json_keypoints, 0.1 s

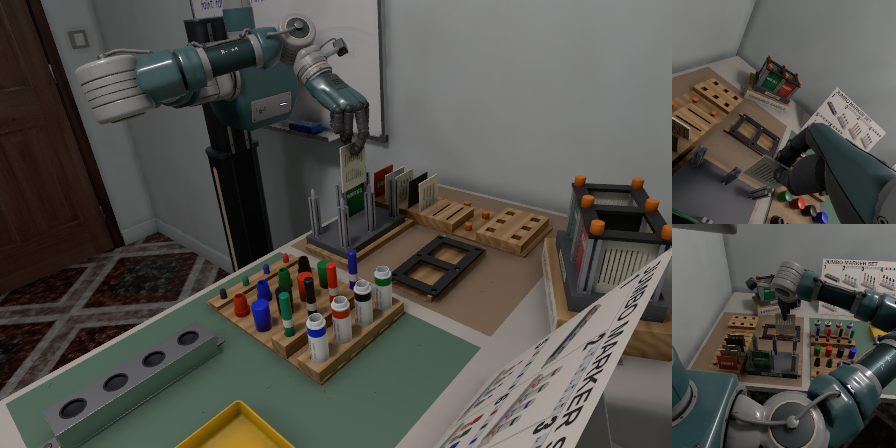R 516 -117 228, 6 0 -100, 100 1 6, 0, tips 15 39 124, 23 53 126, 6 54 125, -10 42 57, -22 42 51. Base. Camera 1071 -715 490, -64 62 -46, 72 69 -8
{"arm": {"points": [508.6, -116.3, 347.9, 505.6, -116.6, 227.5, 525.6, -116.5, 228.7], "thumb": [14.9, 39.1, 124.3], "index": [23.3, 52.5, 125.7], "middle": [6.2, 53.9, 125.1], "ring": [-9.7, 41.9, 56.9], "little": [-21.6, 41.8, 51.3]}, "base": [0.0, 0.0, 0.000]}

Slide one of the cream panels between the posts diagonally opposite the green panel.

{"arm": {"points": [507.3, -117.8, 339.8, 506.0, -116.9, 219.4, 525.9, -117.5, 220.8], "thumb": [16.2, 47.0, 121.3], "index": [22.2, 47.4, 123.9], "middle": [6.0, 50.9, 123.8], "ring": [-9.8, 41.6, 57.0], "little": [-21.1, 41.3, 51.7]}}
